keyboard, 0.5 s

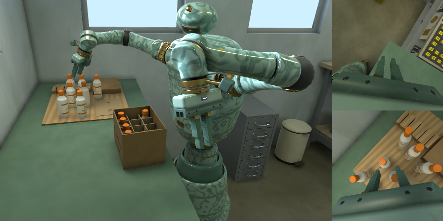R -462 416 1299, -43 89 13, 31 1 95, 41. L 102 323 512, 20 94 -29, -84 1 -54, 16. Base. Camera 617, 2 43 90, 100 -4 0

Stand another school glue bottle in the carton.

R> a63 r3 w94 e13 z3
